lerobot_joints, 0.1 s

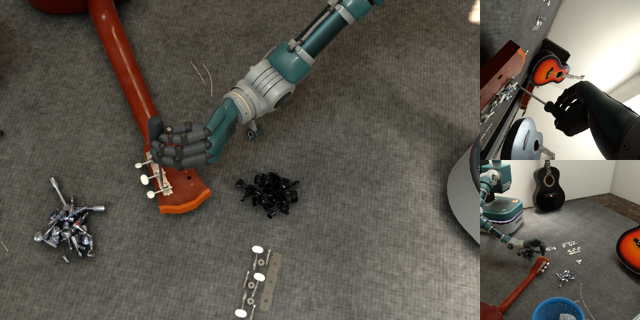R joints 16 65 -48 72 66 38 -73, 598 -491 164, 86 -51 -7, 52 84 19, 19, tips 7 29 124, 22 62 125, 4 63 126, -13 63 123, -27 63 109. Torso joints 9. Camera 823 -87 1004, -34 -33 -88, -80 60 8
{"j1.pos": 16.3, "j2.pos": 65.2, "j3.pos": -48.5, "j4.pos": 71.9, "j5.pos": 66.3, "j6.pos": 38.1, "j7.pos": -73.1, "grip.pos": 20, "thumb_x.pos": 6.8, "thumb_y.pos": 28.6, "thumb_z.pos": 123.5, "index_x.pos": 21.7, "index_y.pos": 61.8, "index_z.pos": 125.2, "middle_x.pos": 3.8, "middle_y.pos": 63.3, "middle_z.pos": 126.0, "ring_x.pos": -13.2, "ring_y.pos": 63.2, "ring_z.pos": 122.8, "little_x.pos": -27.0, "little_y.pos": 63.0, "little_z.pos": 108.6, "t1.pos": 8.6}

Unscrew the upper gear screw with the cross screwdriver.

{"j1.pos": 9.1, "j2.pos": 60.3, "j3.pos": -35.1, "j4.pos": 79.7, "j5.pos": 93.2, "j6.pos": 31.1, "j7.pos": -105.7, "grip.pos": 4, "thumb_x.pos": 11.9, "thumb_y.pos": 51.6, "thumb_z.pos": 116.5, "index_x.pos": 20.6, "index_y.pos": 48.7, "index_z.pos": 120.4, "middle_x.pos": 3.8, "middle_y.pos": 56.8, "middle_z.pos": 123.9, "ring_x.pos": -13.0, "ring_y.pos": 61.1, "ring_z.pos": 122.2, "little_x.pos": -27.0, "little_y.pos": 62.9, "little_z.pos": 108.6, "t1.pos": 8.7}
